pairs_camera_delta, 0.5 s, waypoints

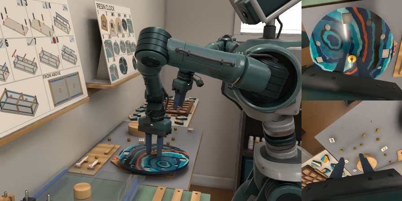R 123 21 1438, -19 93 31, -51 18 -84, 45. L 12 182 1133, -2 97 23, -84 -14 52, 32. Base. Camera 482, 2 -97 -22

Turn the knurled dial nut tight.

R: position x=+0 y=+0 z=+0 | L: position x=+0 y=+0 z=+0 rotation rx=-0.6 ry=+26.9 rz=+6.2 grip=-13 | base forward=+0 left=+0 turn_left=+0.0
